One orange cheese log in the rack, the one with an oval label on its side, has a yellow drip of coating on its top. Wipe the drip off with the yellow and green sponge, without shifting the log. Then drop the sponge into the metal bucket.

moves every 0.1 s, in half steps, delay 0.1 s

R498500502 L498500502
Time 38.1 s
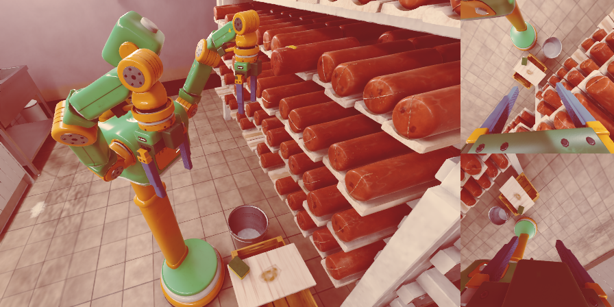C539 R465587336501600500452501412080e421554343 L508588415500600500548500588080e477554448

R498502502 L498502502
R498510502e502510500 L498510502e502510498
R496520501e502522500 L496520501e500522498
R496530501e504534501 L496530501e501534496
R498538500e504542501 L498538500e501540496
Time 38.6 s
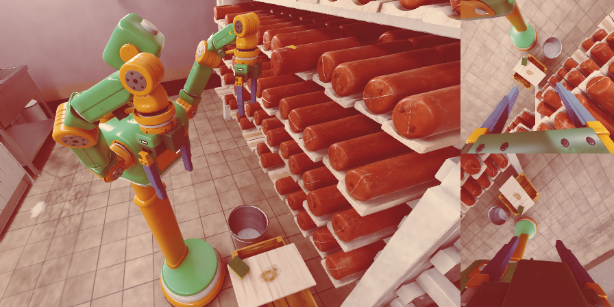C539 R465589336501600500452501412080e421555343 L508590415500600500548500588080e477556448

R498548500e500544498 L498548500e502544502
R498556502e495544493 L498556502e503546508
R498550502e497544495 L498550502e501544504
R496542501e500542500 L496542501e500542500
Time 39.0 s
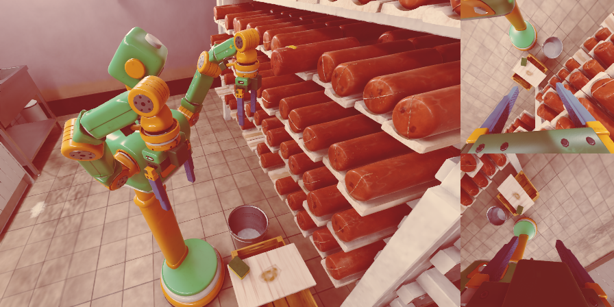C539 R465599336501600500452501412080e421564343 L508600415500600500548500588080e478564449

R496540501e502542500 L496540501e500542498
R498544502e502542498 L498542502e502544500
R498542502e504542501 L498540502e502542498
R498538502e504542501 L498540500e501542496
